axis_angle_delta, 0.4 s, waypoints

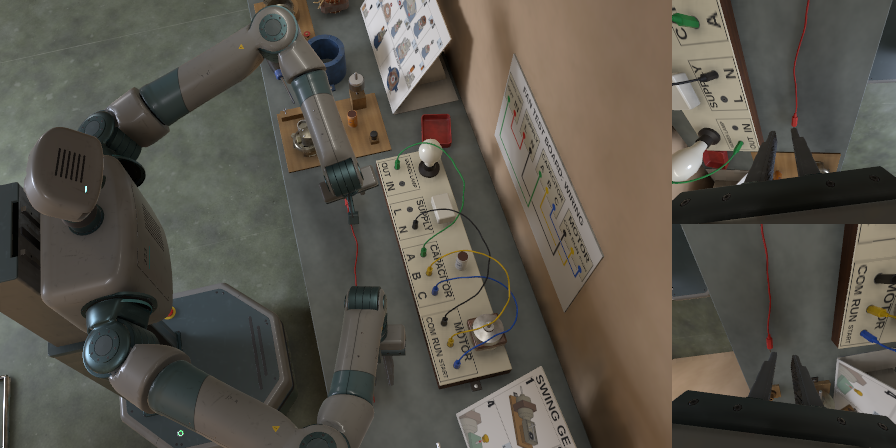R 540 -322 95, 2 -34 -94, 96 -24 11, 27. L 582 145 108, 12 36 -93, -99 -6 -14, 27. Base. Camera 483 -669 1555, 2 45 -89, 98 -21 -8

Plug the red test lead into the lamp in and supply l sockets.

right position: -3.2 -0.7 -2.8; rotation: -0.77 0.49 0.40 18.7
left position: -1.5 3.0 -4.2; rotation: 0.79 0.38 -0.48 19.8
base: 0.0 0.0 0.0
